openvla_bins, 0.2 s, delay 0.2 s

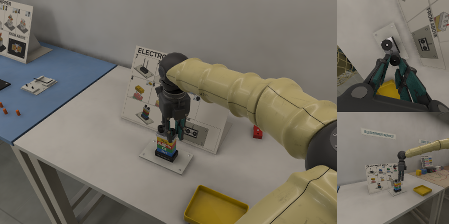R 17 65 857, -1 77 64, 95 -20 25, 24. Base. Camera 744, 1 -77 -64

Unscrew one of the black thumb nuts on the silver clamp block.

131 125 131 128 67 77 1 128 128 128
